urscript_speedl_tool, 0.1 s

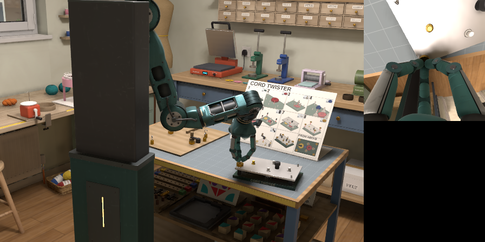R 229 574 1427, 0 100 0, 18 0 -98, 3, tips 0 -10 151, 8 5 150, -8 4 151. Base. Camera 651, 1 29 96, 100 -2 0

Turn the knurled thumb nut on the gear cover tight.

speedl(in_tool([-0.004, -0.001, 0.009, 0.00, 0.00, 0.00]), a=5)
rq_move(251)
set_thumb([0.000, 0.000, 0.000])
set_index([-0.026, -0.008, -0.016])
set_middle([0.025, -0.017, -0.017])
set_base([0.000, 0.000, 0.00])
